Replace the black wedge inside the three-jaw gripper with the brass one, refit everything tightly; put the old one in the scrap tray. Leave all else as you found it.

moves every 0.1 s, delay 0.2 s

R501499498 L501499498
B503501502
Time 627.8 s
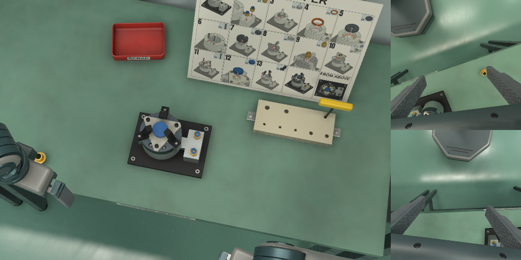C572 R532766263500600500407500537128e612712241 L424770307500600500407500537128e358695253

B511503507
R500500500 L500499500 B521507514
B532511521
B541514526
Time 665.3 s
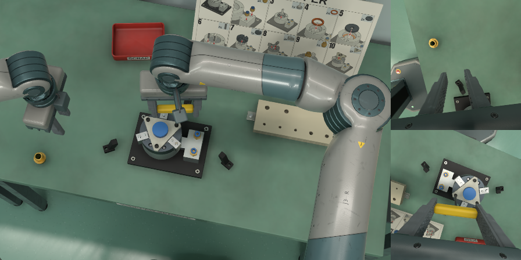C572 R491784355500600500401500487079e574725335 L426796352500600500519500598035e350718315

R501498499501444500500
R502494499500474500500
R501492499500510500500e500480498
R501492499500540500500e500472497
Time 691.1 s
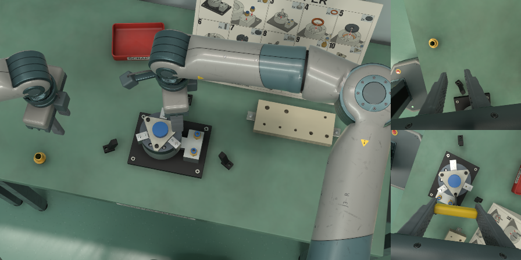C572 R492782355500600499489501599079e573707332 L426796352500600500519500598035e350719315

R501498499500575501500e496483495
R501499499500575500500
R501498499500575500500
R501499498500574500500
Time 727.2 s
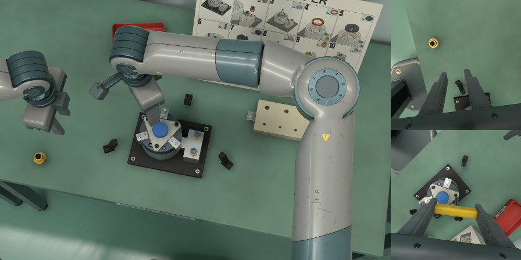C572 R474784358500600500450500587079e555707334 L426796352500600500519500598035e350718315

R501500499500426500500
R501500499500426500500e500514503
R501500499500426501500
R501499499500441500500
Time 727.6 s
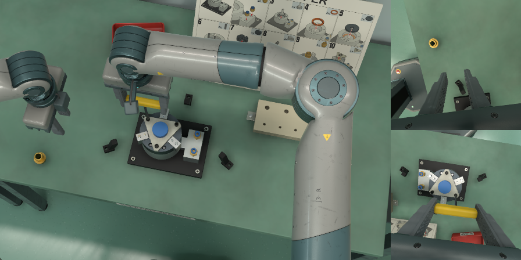C572 R474784358501600500400501509079e556712336 L426797352500600500519500598035e350719315

R501495499500470500500
R501492499500506500500
R501492499500540500500e499490498
R501494499501561500500e499487497
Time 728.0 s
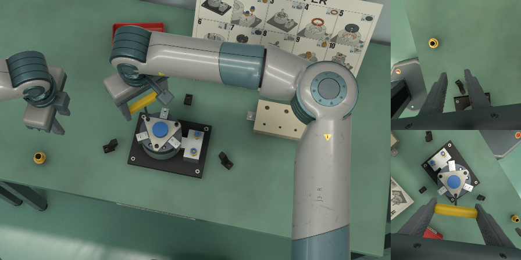C572 R474784358500600500418500443079e556715336 L426796352500600500519500598035e350719315

R501498499501571500500e498487497
R501499499500573500500
R501499499500574501500
R501499499500574501500
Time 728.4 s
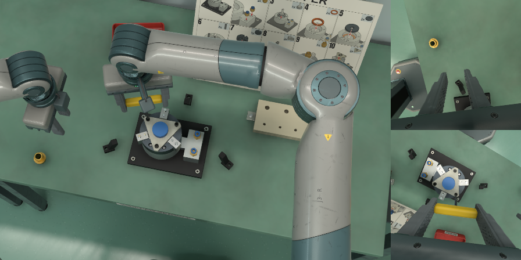C572 R474782358501600500401501485079e556711335 L426796352500600500519500598035e350719315

R501498499500575501500e498484496
R501499499500575500500
R501498499500575500500
R501499499500575500500
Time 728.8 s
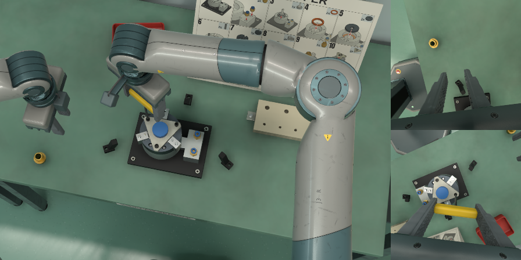C572 R474782358500600500432500573079e556707334 L426796352500600500519500598035e350719315

R502499499500575500500
R502499499500574500500
R502499499500574500500e493482494
R501498499501574500500
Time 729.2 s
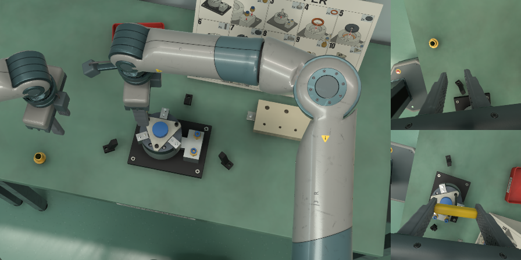C572 R474782358500600500502500600079e555701333 L426796352500600500519500598035e350719315

R501498498501575500500
R501498498501575500500
R501499498500575500500e488479491
R501499499500575500500
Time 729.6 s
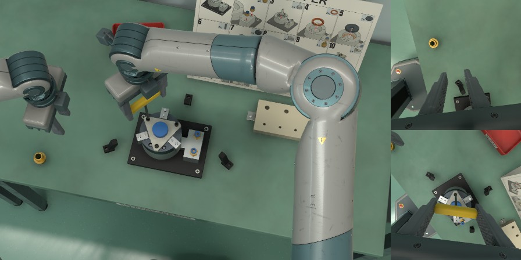C572 R475782358500600500584500554079e553694330 L426796352500600500519500598035e350719315

R501499499500575500500
R501499499500575500500
R501499498500574500500
R502499498500574500500
